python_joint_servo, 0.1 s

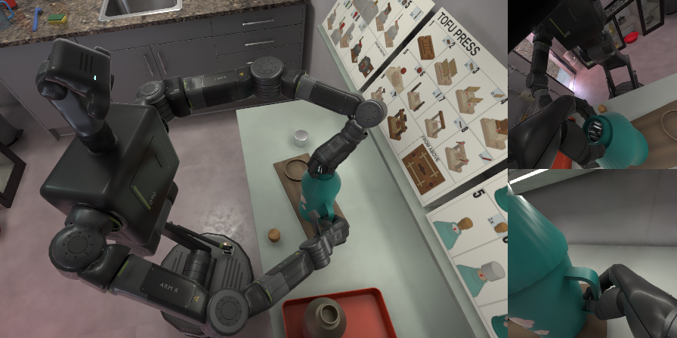R joints 65 11 -92 58 -72 20 -163, 553 112 895, -24 67 -71, 94 34 0, 0, tips 14 40 124, 24 48 125, 6 48 126, -10 41 61, -22 40 55. L joints 94 23 -95 48 128 -107 -115, 510 179 1092, 0 0 -100, 82 58 0, 48, tips 15 -14 124, 24 -77 125, 6 -78 125, -10 -43 56, -22 -41 51. Torso joints 385. Base. Camera 445 -368 1849, -15 56 -82, 98 17 -7
right.servo_j([1.129, 0.200, -1.603, 1.005, -1.264, 0.342, -2.844])
right.gripper.move(0.000)
right.move_thumb(0.014, 0.040, 0.124)
right.move_index(0.024, 0.048, 0.125)
right.move_middle(0.006, 0.048, 0.126)
right.move_ring(-0.010, 0.041, 0.061)
right.move_little(-0.022, 0.040, 0.055)
left.servo_j([1.642, 0.409, -1.652, 0.846, 2.231, -1.876, -2.001])
left.gripper.move(0.048)
left.move_thumb(0.015, -0.014, 0.124)
left.move_index(0.024, -0.077, 0.125)
left.move_middle(0.006, -0.078, 0.125)
left.move_ring(-0.010, -0.043, 0.056)
left.move_little(-0.022, -0.041, 0.051)
torso.move(0.385)
base.move(0.000, 0.000, 0.000)

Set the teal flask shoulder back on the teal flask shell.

right.servo_j([1.129, 0.200, -1.602, 1.004, -1.263, 0.343, -2.845])
right.move_thumb(0.014, 0.044, 0.122)
right.move_index(0.023, 0.046, 0.124)
right.move_middle(0.006, 0.046, 0.125)
right.move_ring(-0.010, 0.042, 0.061)
right.move_little(-0.021, 0.041, 0.055)
left.servo_j([1.641, 0.408, -1.651, 0.845, 2.233, -1.877, -2.001])
left.gripper.move(0.049)
left.move_thumb(0.015, -0.013, 0.124)
left.move_index(0.024, -0.078, 0.125)
left.move_middle(0.006, -0.079, 0.125)
left.move_ring(-0.011, -0.043, 0.056)
